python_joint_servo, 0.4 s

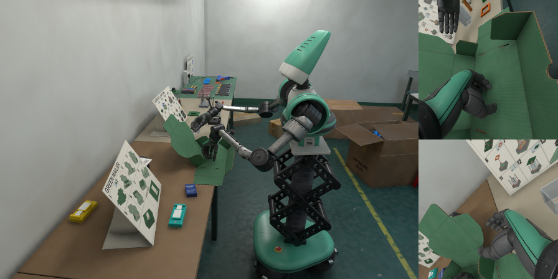R joints 39 39 -24 75 91 -48 50, 643 -207 128, 15 96 -24, 87 -24 -43, 55, tips 15 12 125, 21 82 126, 4 82 125, -12 83 122, -28 85 109. L joints 47 23 -50 92 47 -75 -15, 509 32 23, -1 19 -98, -49 85 17, 37, tips 15 -21 124, 21 -73 125, 4 -73 125, -12 -73 121, -27 -75 109. Torso joints 258. Base. Camera 319 1517 824, 13 -90 -41, -99 -14 0
right.servo_j([0.681, 0.683, -0.419, 1.304, 1.582, -0.834, 0.880])
right.gripper.move(0.055)
right.move_thumb(0.015, 0.012, 0.125)
right.move_index(0.021, 0.082, 0.126)
right.move_middle(0.004, 0.082, 0.125)
right.move_ring(-0.012, 0.083, 0.122)
right.move_little(-0.028, 0.085, 0.109)
left.servo_j([0.823, 0.399, -0.868, 1.603, 0.817, -1.317, -0.261])
left.gripper.move(0.037)
left.move_thumb(0.015, -0.021, 0.124)
left.move_index(0.021, -0.073, 0.125)
left.move_middle(0.004, -0.073, 0.125)
left.move_ring(-0.012, -0.073, 0.121)
left.move_little(-0.027, -0.075, 0.109)
torso.move(0.258)
base.move(0.000, 0.000, 0.000)

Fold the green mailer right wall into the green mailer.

right.servo_j([0.472, 0.756, -0.277, 1.450, 1.734, -0.770, 0.326])
right.gripper.move(0.052)
right.move_thumb(0.015, 0.013, 0.124)
right.move_index(0.021, 0.080, 0.125)
right.move_middle(0.004, 0.081, 0.125)
right.move_ring(-0.012, 0.082, 0.122)
right.move_little(-0.028, 0.084, 0.109)
left.servo_j([0.823, 0.391, -0.880, 1.579, 0.807, -1.317, -0.263])
left.gripper.move(0.045)
left.move_index(0.022, -0.089, 0.126)
left.move_little(-0.028, -0.075, 0.109)
